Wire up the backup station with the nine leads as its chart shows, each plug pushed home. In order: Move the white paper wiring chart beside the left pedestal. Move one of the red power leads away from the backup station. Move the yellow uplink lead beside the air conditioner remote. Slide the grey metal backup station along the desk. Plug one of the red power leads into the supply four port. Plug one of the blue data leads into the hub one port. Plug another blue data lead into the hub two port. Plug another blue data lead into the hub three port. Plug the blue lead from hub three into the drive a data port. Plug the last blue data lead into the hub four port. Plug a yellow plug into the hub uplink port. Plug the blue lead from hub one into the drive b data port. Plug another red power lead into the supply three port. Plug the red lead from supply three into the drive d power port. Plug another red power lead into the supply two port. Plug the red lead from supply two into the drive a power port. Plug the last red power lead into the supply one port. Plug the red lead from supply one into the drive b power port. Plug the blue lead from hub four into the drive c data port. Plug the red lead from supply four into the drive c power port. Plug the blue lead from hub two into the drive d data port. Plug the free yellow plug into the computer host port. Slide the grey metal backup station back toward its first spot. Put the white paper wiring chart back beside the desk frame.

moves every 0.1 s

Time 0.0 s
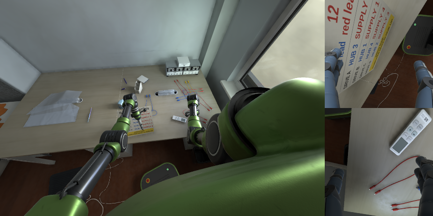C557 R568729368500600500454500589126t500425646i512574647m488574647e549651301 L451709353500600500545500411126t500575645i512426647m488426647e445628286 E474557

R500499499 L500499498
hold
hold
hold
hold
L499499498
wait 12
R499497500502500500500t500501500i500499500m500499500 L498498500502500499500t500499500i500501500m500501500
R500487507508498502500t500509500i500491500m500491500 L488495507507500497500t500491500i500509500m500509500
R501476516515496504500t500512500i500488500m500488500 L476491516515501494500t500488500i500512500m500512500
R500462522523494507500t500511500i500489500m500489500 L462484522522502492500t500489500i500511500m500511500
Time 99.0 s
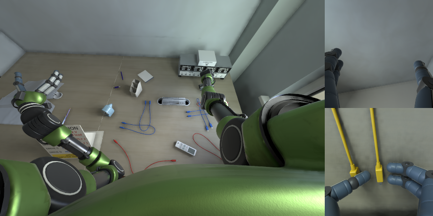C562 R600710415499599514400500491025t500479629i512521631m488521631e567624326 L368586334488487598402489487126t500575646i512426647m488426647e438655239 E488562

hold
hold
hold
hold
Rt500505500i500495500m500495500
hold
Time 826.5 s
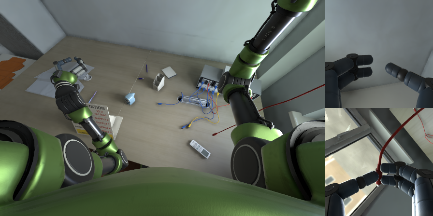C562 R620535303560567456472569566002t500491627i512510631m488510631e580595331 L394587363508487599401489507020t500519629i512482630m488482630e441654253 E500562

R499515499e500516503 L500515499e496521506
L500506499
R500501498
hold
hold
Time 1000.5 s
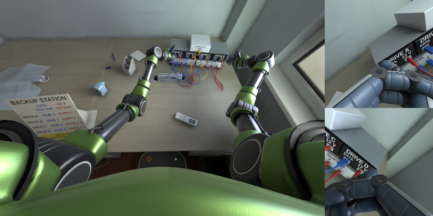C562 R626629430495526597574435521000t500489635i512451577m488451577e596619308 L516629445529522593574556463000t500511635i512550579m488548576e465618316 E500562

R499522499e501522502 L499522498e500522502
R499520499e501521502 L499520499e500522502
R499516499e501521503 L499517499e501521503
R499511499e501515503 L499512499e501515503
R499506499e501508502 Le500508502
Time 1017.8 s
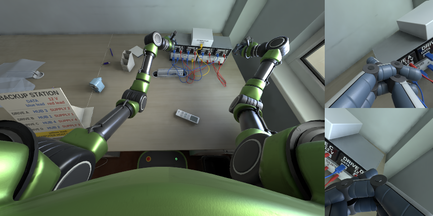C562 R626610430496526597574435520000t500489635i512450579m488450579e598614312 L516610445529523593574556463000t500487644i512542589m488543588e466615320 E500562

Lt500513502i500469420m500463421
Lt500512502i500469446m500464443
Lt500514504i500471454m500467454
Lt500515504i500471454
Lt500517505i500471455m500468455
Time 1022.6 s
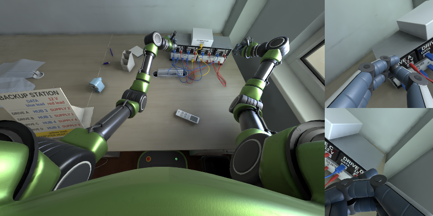C562 R626610430496526597574435520000t500489635i512450579m488450579e598614312 L516610445529523593574556463000t500511643i512519642m488520641e466615320 E500562

Li500414509m500410508
Lt500524494i500469493m500464491
Lt500509499m500486495
Li500490496m500493497
Lt500500502i500491496
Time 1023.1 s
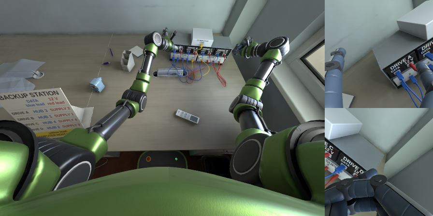C562 R626610430496526597574435520000t500489635i512450579m488450579e598614312 L516610445529522593574556463126t500577642i512432651m488427648e466615320 E500562

Lm500498499
Lm500499500
Lt500500501i500499500
Lt500500501
Li500502500m500498499
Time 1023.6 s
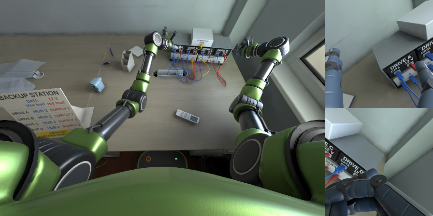C562 R626610430496526597574435520000t500489635i512450579m488450579e598614312 L516610445529523593574556463126t500576643i512423647m488424647e466615320 E500562

Lt500499501
hold
Lt500499502i500500499m500500499
Lt500499501
Lm500501500
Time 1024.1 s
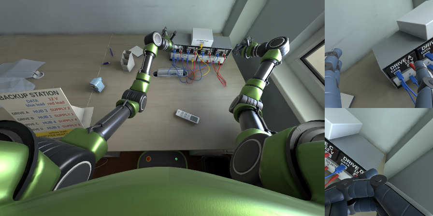C562 R626610430496526597574435520000t500489635i512450579m488450579e598614312 L516610445529523593574556463126t500576645i512426647m488424646e466615320 E500562

Lm500502500
hold
Rt500489502i500546569m500546569 Lm500502500
Rt500494503i500547572m500548572
Rt500512504i500548574m500549574
Rt500533498i500546572m500546572
Rt500546488i500553565m500553565
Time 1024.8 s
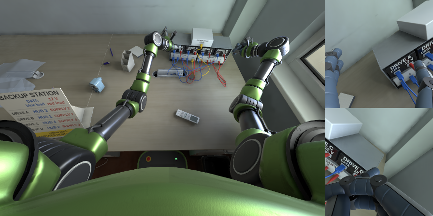C562 R626610430496526597574435521000t500493639i512447590m488447590e598614312 L516610445529523593574556463126t500575645i512426647m488426647e466615320 E500562

Rt500547482i500552558m500553556
Ri500544530m500542524
Ri500529516m500534515
Rt500519484i500512507m500511505
Rt500505493i500473464m500474470
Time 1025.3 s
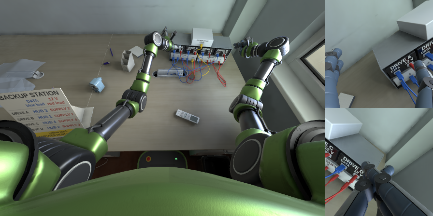C562 R626610430496526597574435520000t500518642i512478644m488476643e598614312 L516610445529523593574556463126t500575645i512426647m488426647e466615320 E500562

Rt500498495i500477406m500474412
Rt500485500i500516389m500517387
Rt500489500i500532407m500537404
Rt500488501i500535433
Rt500491500i500529458m500533456
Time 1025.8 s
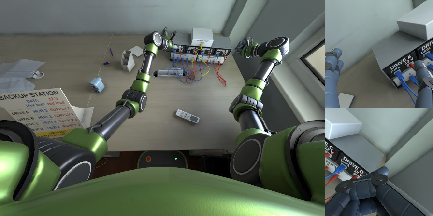C562 R626610430496526597574435521000t500508639i512465567m488465563e598614312 L516610445529523593574556463126t500575645i512426647m488426647e466615320 E500562

Ri500527460m500529462
Rt500490502
Rt500489502i500526462m500529463
Rt500488503i500527463
Rt500488504i500527464
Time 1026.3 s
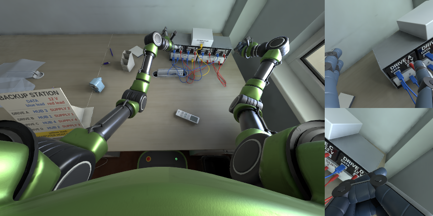C562 R626610430496526597574435520000t500504637i512466562m488467559e598614312 L516610445529523593574556463126t500575645i512426647m488426647e466615320 E500562

Rt500491503m500529467
Rt500488504
Rt500491503
Rt500493503i500528466
Rt500495502m500529468
Rt500495502m500530468
Rt500490503i500523467m500525467
Rt500489503i500514474m500516476
Rt500472506i500496506m500495505
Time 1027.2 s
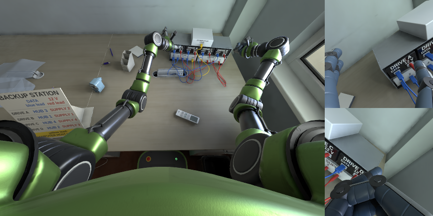C562 R626610430496526597574435520000t500496641i512466561m488467558e598614312 L516610445529523593574556463126t500575645i512426647m488426647e466615320 E500562

Rt500446505i500505556m500501554
Rt500435499i500552591m500545592
Rt500447494i500616581m500611586
Rt500458490m500615580
hold
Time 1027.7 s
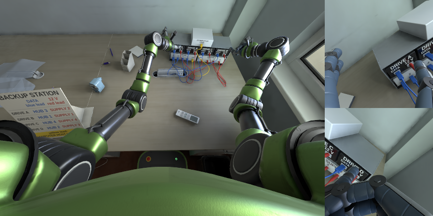C562 R626610430496526597574435520000t500451649i512454568m488452569e598614312 L516610445529523593574556463126t500575645i512426647m488426647e466615320 E500562

Ri500621580
Rm500618581
Rt500475490
Rm500618582
hold
Ri500622581m500618582
hold
Rt500476490
Rm500617582
Ri500621581
hold
hold
hold
Rt500476491
Rt500476490
hold
hold
Rm500617583
hold
hold
Rt500476491
hold
hold
hold
Rm500617583
Ri500621582
hold
Rt500476491
hold
hold
hold
hold
hold
hold
Rt500476491
hold
hold
hold
hold
hold
hold
Rt500475492
hold
Rt500475491
Rm500617583
hold
Rt500476491
hold
hold
hold
Rm500617583
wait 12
Rt500483493i500584589m500580588
Rt500490496i500531570m500529566
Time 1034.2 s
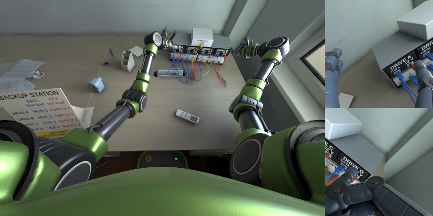C562 R626610430496526597574435520000t500452646i512451567m488450568e598614312 L516610445529523593574556463126t500575645i512426647m488426647e466615320 E500562

Rt500482494i500502526m500502523
Rt500475493i500501517m500501518
Rm500501517
Rt500481495i500500516m500500516
Rt500485496i500500516m500500516
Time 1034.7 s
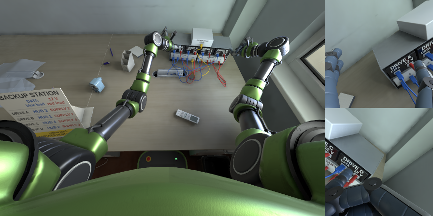C562 R626610430496526597574435520000t500441643i512451562m488449563e598614312 L516610445529523593574556463126t500575645i512426647m488426647e466615320 E500562

Rt500486497i500500516m500500516
Rt500487497i500500516
Rt500487497m500500516
Rt500487497i500499516
Rt500487496i500499515
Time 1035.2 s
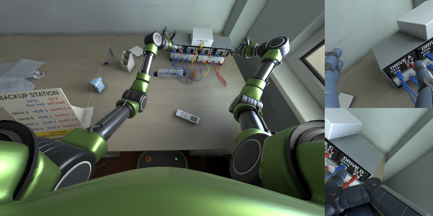C562 R626610430496526597574435520002t500431643i512451562m488450562e598614312 L516610445529523593574556463126t500575645i512426647m488426647e466615320 E500562

Rt500487496m500500515
Rt500487495i500505505m500505505
Rt500487495i500499515m500500515
Rt500487495i500499515m500499515
Rt500487494i500499515m500499515
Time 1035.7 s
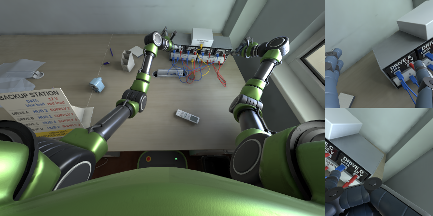C562 R626610430496526597574435521015t500419641i512452562m488451562e598614312 L516610445529523593574556463126t500575645i512426647m488426647e466615320 E500562

Rt500486493m500500515
Rt500486491
Rt500486490i500499515
Rt500486489m500500515
hold
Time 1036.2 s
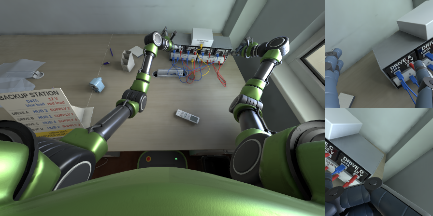C562 R626610430496526597574435520028t500406635i512452562m488451562e598614312 L516610445529523593574556463126t500575645i512426647m488426647e466615320 E500562

hold
Rt500500499i500499516m500499517
Rt500528517i500502542m500503542
Rt500563523i500518572m500518571
Rt500594511i500545588m500547588
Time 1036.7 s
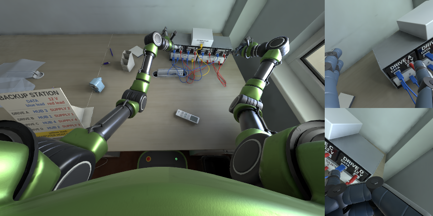C562 R626610430496526597574435520002t500429648i512449573m488447573e598614312 L516610445529523593574556463126t500575645i512426647m488426647e466615320 E500562

Rt500609482i500552580m500552581
Rt500583475
Rt500554473i500544530m500545530
Rt500526484i500513509m500516509
Rt500512492i500479472m500478471
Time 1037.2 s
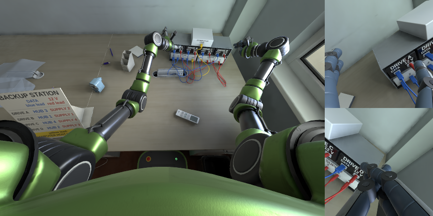C562 R626610430496526597574435520000t500514647i512477642m488478644e598614312 L516610445529523593574556463126t500575645i512426647m488426647e466615320 E500562

Rt500500497i500477412m500474411
Rt500491499i500511389m500516384
Rt500488501i500530402m500535399
Rt500488501i500537425m500540426
Rt500487502i500534446m500537453
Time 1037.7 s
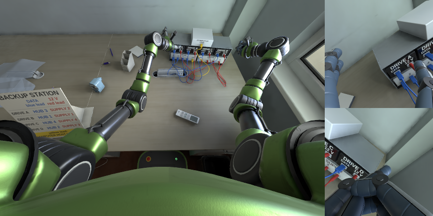C562 R626610430496526597574435521000t500513643i512462572m488462566e598614312 L516610445529523593574556463126t500575645i512426647m488426647e466615320 E500562

Rt500486502i500532452m500533457
Rt500485503
Rt500484504i500532454
Rt500483505m500531461
Rt500481506
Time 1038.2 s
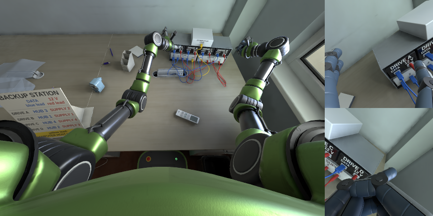C562 R626610430496526597574435521000t500521634i512463570m488465563e598614312 L516610445529523593574556463126t500575645i512426647m488426647e466615320 E500562

Rt500479507m500532461
Rt500477509i500533455
Rt500477509m500532462
Rt500479508i500533456m500528463
Rt500480507i500531463
Rt500484506i500528469
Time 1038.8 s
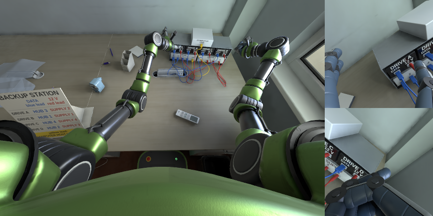C562 R626610430496526597574435520000t500511634i512468557m488468557e598614312 L516610445529523593574556463126t500575645i512426647m488426647e466615320 E500562

Rt500485506m500527469
Rt500483506i500518474m500517474
Rt500468511i500497499m500497500
Rt500439511i500497546m500497547
Rt500426506i500537587m500537588
Rt500435499i500604587m500604587
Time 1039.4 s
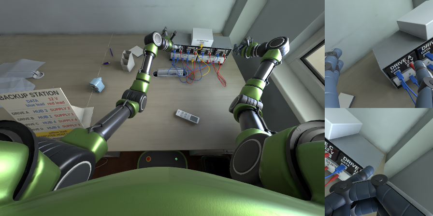C562 R626610430496526597574435520000t500472649i512453576m488452576e598614312 L516610445529523593574556463126t500575645i512426647m488426647e466615320 E500562

Rt500450491i500621572m500621572
Rt500462491
Rt500466490i500625569
Rt500468489i500626569m500626569
Rt500468488
Ri500627569m500627569
Ri500627570
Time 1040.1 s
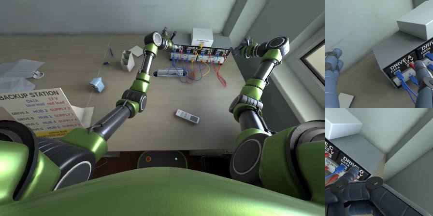C562 R626610430496526597574435520000t500454650i512444579m488444579e598614312 L516610445529523593574556463126t500575645i512426647m488426647e466615320 E500562

Rt500471489m500620573
Ri500622573m500623572
Rm500628571
Ri500628571m500623573
Rt500472490i500623574m500620574
Ri500627572m500628572
Ri500622574m500623573
Rt500472490i500620575m500622574
Ri500626572m500628571
Rt500472490i500622574m500627572
Ri500620575m500622574
Ri500627572m500620574
Rt500472491i500622574m500627572
Ri500621575m500623574
Ri500627572m500622574
Ri500626573m500627572
Ri500622574
Rt500472491i500619575m500622574
Ri500627573m500620575
Ri500622574m500627572
Ri500621575m500622574
Ri500627572m500621574
Rt500472492i500626573m500627572
Ri500621575m500626573
Ri500619575m500622574
Ri500626573m500620575
Ri500622574m500627572
Ri500621575m500622574
Ri500626572m500621574
Ri500625573m500627572
Rt500473492i500621575m500626573
Rt500478493i500619575m500621574
Rt500490498i500608578m500609577
Rt500519502i500594579m500595579
Rt500548497i500569577m500569576
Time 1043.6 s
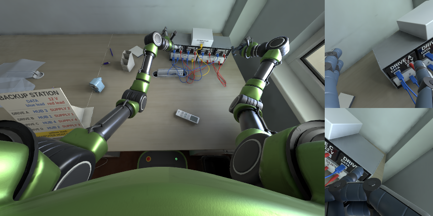C562 R626610430496526597574435520000t500468648i512441586m488441587e598614312 L516610445529523593574556463126t500575645i512426647m488426647e466615320 E500562

Rt500569481i500564569m500564568
Rt500563475m500560554
Rt500543476i500540521m500539522
Rm500531514
Rt500520482i500522507
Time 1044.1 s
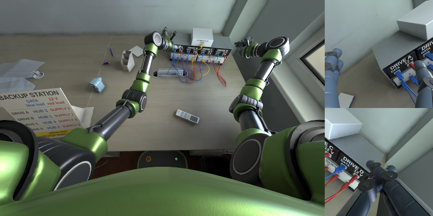C562 R626610430496526597574435520000t500522641i512486648m488487648e598614312 L516610445529523593574556463126t500575645i512426647m488426647e466615320 E500562

Rm500521507
Rt500519482i500523508
Ri500522509m500522508
Rt500518482
Ri500523508
Rt500517483i500522507m500524507
Rm500524507
Rt500516484m500520506
Ri500523507m500525507
Rt500515484i500526508m500525507
Rt500512487i500515506m500516506
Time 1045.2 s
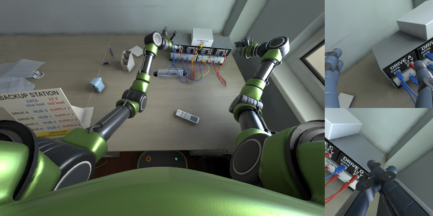C562 R626610430496526597574435521000t500522639i512488649m488486648e598614312 L516610445529523593574556463126t500575645i512426647m488426647e466615320 E500562

Rt500495498i500529508m500531509
Rt500477506i500556508m500555510
Rt500444511i500572505m500576504
Rt500410505i500589499m500586500
Rt500410507i500590499m500590498
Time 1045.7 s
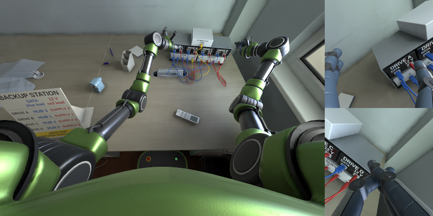C562 R626610430496526597574435520000t500516636i512498653m488505655e598614312 L516610445529523593574556463126t500575645i512426647m488426647e466615320 E500562

Ri500573496m500571492
Rt500460493i500530491m500530490
Rt500486496i500514494
Rt500495499i500511495
Rt500499501
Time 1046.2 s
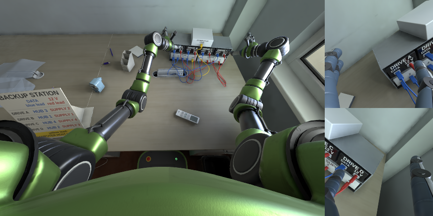C562 R626610430496526597574435521126t500427643i512567651m488574648e598614312 L516610445529523593574556463126t500575645i512426647m488426647e466615320 E500562

Ri500508497
Rt500501501i500504496m500497500 Lt500498500i500502500m500503500
Rt500507500i500500497m500494500 Lt500495500i500505500m500505500
Lt500495500m500505500
Rt500506500 Lt500495500i500504500m500505500
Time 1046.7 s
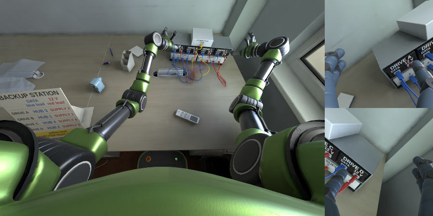C562 R626610430496526597574435520119t500433645i512569648m488569647e598614312 L516610445529523593574556463121t500570646i512431647m488432647e466615320 E500562

Rt500507501i500499499m500497500 Lt500495500i500504500m500505500
Rt500507500i500498499m500497499 Lt500495500m500504500
Rt500507500i500497499m500496499 Lt500496500i500503500m500504500
Rt500506500i500496499m500496499 Lt500496500i500503500m500504500
Rt500507501i500496500m500495500 Lt500496500i500503500m500504500
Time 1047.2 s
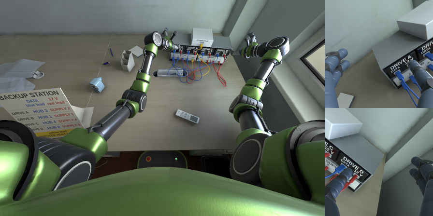C562 R626610430496526597574435520105t500443645i512565647m488564646e598614312 L516610445529523593574556463108t500563646i512437647m488439647e466615320 E500562

Rt500507501i500495500m500494500 Lt500496500i500503500m500504500
Rt500506500i500495500m500494500 Lt500496500i500503500m500504500
Rt500505500i500495500m500495500 Lt500496500m500504500
Rt500505500i500495500m500494500 Lt500496500i500503500m500504500
Rt500505500i500495500m500494500 Lt500496500m500504500
Rt500505500i500495500m500494500 Lt500496500i500503500m500504500
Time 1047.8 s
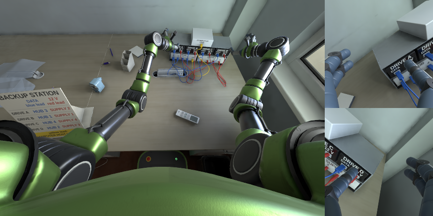C562 R626610430496526597574435521086t500452646i512557647m488554646e598614312 L516610445529523593574556463096t500556646i512441647m488445647e466615320 E500562

Rt500505500i500495500m500494500 Lt500496500i500503500m500504500
Rt500505500i500495500m500494500 Lt500496500m500505500
Rt500505500i500495500m500494500 Lt500496500i500503500m500505500
Rt500505500i500495500m500494500 Lt500496500i500503500m500505500
Rt500505500i500495500m500494500 Lt500496500i500503500m500505500
Rt500505500i500495500m500495500 Lt500496500i500503500m500505500
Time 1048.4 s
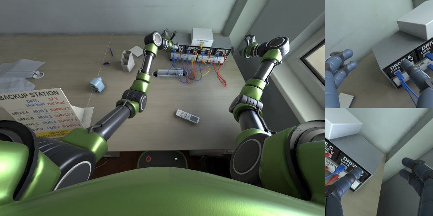C562 R626610430496526597574435520070t500460645i512549646m488545646e598614312 L516610445529523593574556463084t500550646i512445647m488452647e466615320 E500562

Rt500505500i500495500m500495500 Lt500496500i500503500m500505500
Rt500505500i500495500m500495500 Lt500496500i500503500m500505500
Rt500505500i500495500m500495500 Lt500496500i500503500m500505500
Rt500505500i500495500m500495500 Lt500495500i500504500m500505500
Rt500505500i500495500m500495500 Lt500495500m500505500
